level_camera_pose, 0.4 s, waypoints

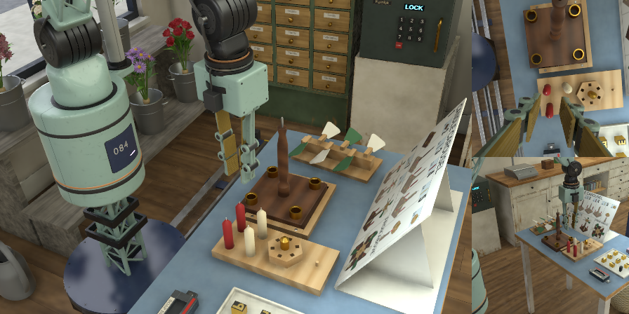R -39 617 828, 0 100 2, 72 1 -69, 35. Camera 1666, -4 58 81, 100 7 0
R490654457500600502572501431035

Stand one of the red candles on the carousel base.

R481674446500600500587500451035
